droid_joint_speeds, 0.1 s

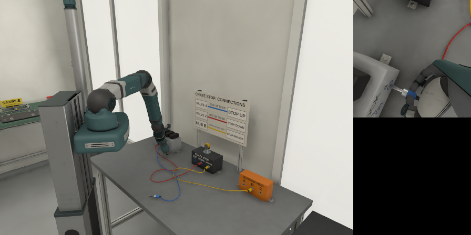R joints -62 78 83 0 133, 331 532 854, -8 78 -62, 35 -56 -75, 3, tips 18 33 107, 19 57 108, 7 45 62. Torso joints 869. Base. Camera 276 -1020 1625, 9 94 -33, 100 -10 -1

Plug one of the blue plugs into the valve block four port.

[0.01, 0.01, -0.02, 0.01, -0.01, 1.00, 0.000, 0.000, 0.000, 0.000, 0.000, 0.000, 0.000, 0.000, 0.000, 0.000, 0.000, 0.000, 0.00]
